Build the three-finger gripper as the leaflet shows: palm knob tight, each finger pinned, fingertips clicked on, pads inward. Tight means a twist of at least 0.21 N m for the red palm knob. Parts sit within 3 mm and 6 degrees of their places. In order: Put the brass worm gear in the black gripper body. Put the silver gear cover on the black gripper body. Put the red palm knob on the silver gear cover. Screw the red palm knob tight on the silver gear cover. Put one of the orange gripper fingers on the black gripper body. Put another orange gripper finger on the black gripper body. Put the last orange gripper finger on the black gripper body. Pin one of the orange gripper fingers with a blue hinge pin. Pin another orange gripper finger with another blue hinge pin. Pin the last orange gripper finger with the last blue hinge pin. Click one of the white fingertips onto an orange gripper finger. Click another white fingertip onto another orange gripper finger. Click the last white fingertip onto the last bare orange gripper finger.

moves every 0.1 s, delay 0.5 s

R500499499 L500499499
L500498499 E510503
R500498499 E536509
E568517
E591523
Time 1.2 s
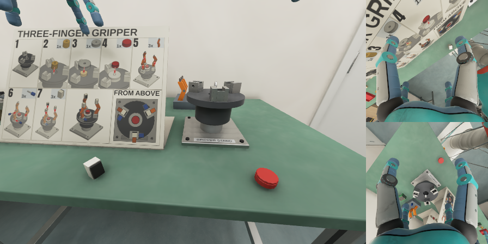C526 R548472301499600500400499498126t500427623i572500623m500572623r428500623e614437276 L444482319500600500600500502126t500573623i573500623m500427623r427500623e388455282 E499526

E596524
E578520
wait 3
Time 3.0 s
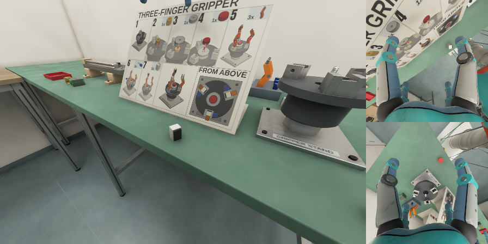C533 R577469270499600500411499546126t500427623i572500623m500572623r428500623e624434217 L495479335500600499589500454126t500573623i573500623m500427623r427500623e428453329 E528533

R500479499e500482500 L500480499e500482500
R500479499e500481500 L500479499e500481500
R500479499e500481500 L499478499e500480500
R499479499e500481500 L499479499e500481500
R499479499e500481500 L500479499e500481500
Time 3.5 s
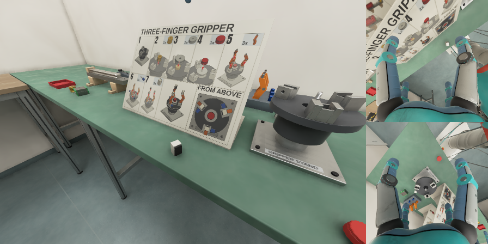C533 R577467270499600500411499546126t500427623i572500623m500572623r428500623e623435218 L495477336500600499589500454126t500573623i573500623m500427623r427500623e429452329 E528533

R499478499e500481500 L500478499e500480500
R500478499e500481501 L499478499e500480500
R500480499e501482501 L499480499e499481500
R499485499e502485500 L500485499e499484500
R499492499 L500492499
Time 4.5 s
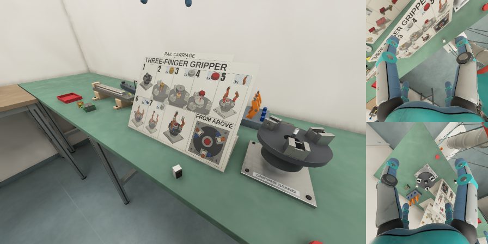C533 R577470271499600500411499546126t500427623i572500623m500572623r428500623e624437218 L495480336500600499589500454126t500573623i573500623m500427623r427500623e429454329 E528533

B496500504
B487500515
B477499530
R496497495 L496497495 B466500543
L496497496 B457500553
R499498498 B449500567
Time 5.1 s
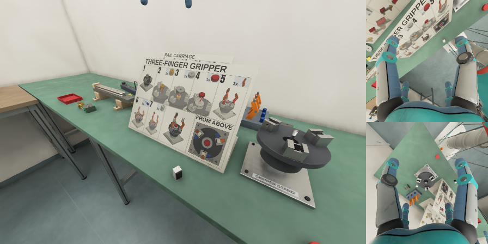C533 R577470271499600500411499546126t500427623i572500623m500572623r428500623e624437218 L495480336500600499589500454126t500573623i573500623m500427623r427500623e429454329 E528533

B444501578
R499499500 L499499499 B440501587
L499498499 B439501596
B440502598
R500498500 B444504596
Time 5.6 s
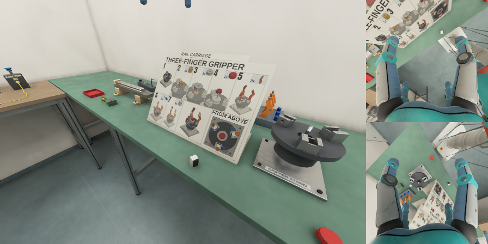C533 R577469270499600500411499546126t500427623i572500623m500572623r428500623e623437218 L495480335500600499589500454126t500573623i573500623m500427623r427500623e428454329 E528533

B450505591
B458506583
B468507573
B479508560
R502499501 B490509546
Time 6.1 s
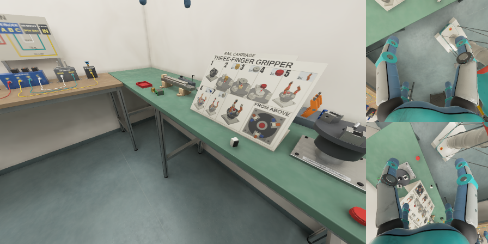C533 R577470271499600500411499546126t500427623i572500623m500572623r428500623e624437219 L494480336500600499589500454126t500573623i573500623m500427623r427500623e428454329 E528533

L502500503 B503509537
R501499501 B519510533
L501500503 B535510531
B547509529
B553508533
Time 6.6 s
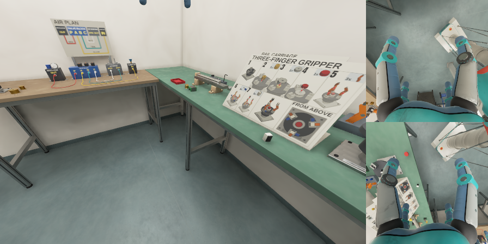C533 R577469271499600500411499546126t500427623i572500623m500572623r428500623e624437219 L494479336500600500589500454126t500573623i573500623m500427623r427500623e429454330 E528533

B554509535
B547509526
B536510513
R499498496 L500497496 B521511496
R499497493
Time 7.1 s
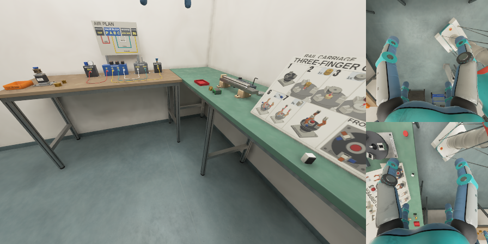C533 R577469271499600500411499546126t500427623i572500623m500572623r428500623e624437218 L495480336500600499589500454126t500573623i573500623m500427623r427500623e429454329 E528533

hold
hold
L498500503
hold
hold
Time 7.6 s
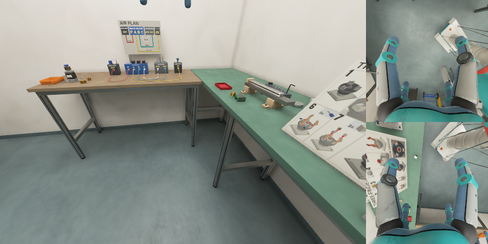C533 R577470271499600499411499546126t500427623i572500623m500572623r428500623e623437217 L495480336500600499589500455126t500573623i573500623m500427623r427500623e428454327 E528533

hold
hold
hold
B500500500
B503500503
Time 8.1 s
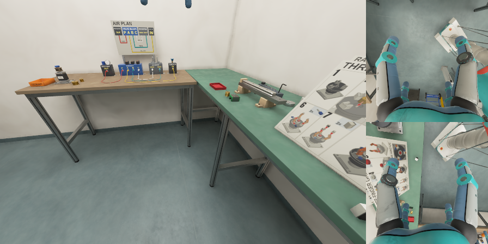C533 R577470271499600500411499546126t500427623i572500623m500572623r428500623e623437217 L495480336500600499589500454126t500573623i573500623m500427623r427500623e429454328 E528533

B509500510
B518501520
B529501526
L500500504 B538502530
B546502537
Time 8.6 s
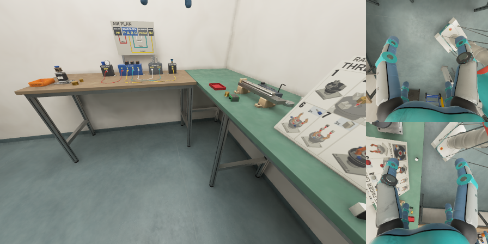C533 R577470271499600500411499546126t500427623i572500623m500572623r428500623e624437218 L495480336500600499589500454126t500573623i573500623m500427623r427500623e429454329 E528533

R500499500 L500498499 B553503543
B559504546
L499500502 B563506549
B566506552
B567508551
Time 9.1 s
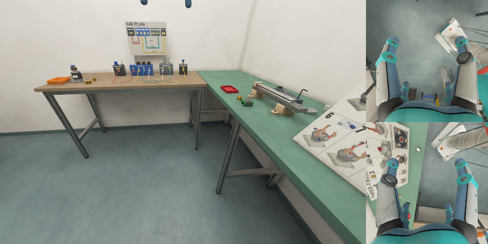C533 R577470271499600500411499546126t500427623i572500623m500572623r428500623e624437218 L495480336500600500589500454126t500573623i573500623m500427623r427500623e429454329 E528533

B567509549
B565511546
B561512542
B556514536
B550515529
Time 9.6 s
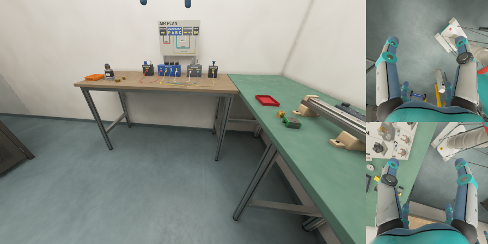C533 R577470271499600500411499546126t500427623i572500623m500572623r428500623e623437218 L495480336500600499589500454126t500573623i573500623m500427623r427500623e428454329 E528533

B543516522
B534517513
R499497496 L499497497 B525518504
R498497495 B515519494
L498497496 B506520484
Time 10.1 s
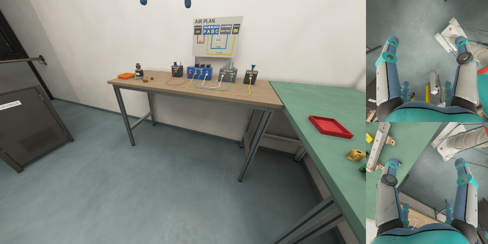C533 R577470271499600500411499546126t500427623i572500623m500572623r428500623e623437218 L495480336500600499589500454126t500573623i573500623m500427623r427500623e428454329 E528533

hold
hold
hold
hold
hold
